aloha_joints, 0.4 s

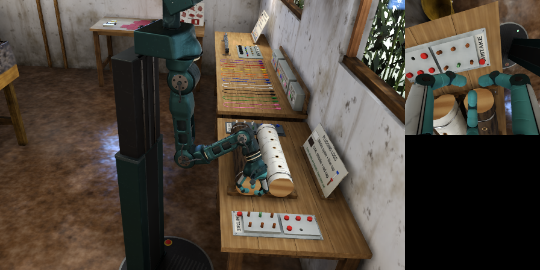R joints -8 -3 130 -20 -92 -155, 390 4 156, 0 0 -100, -91 41 0, 25, tips 0 -21 137, 18 10 136, -18 11 136. Torso joints 764. Base. Camera 533 -1090 1063, -27 81 -51, 94 35 5
[-0.133, -0.046, 2.271, -0.347, -1.606, -2.710, 0.17, 0.000, -0.021, 0.137, 0.018, 0.010, 0.136, -0.018, 0.011, 0.136, 0.764, 0.000, 0.000, 0.000]

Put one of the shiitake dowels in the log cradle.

[-0.133, -0.122, 2.073, -0.355, -1.349, -2.615, 0.17, 0.000, -0.021, 0.137, 0.019, 0.010, 0.137, -0.019, 0.011, 0.136, 0.764, 0.000, 0.000, 0.000]
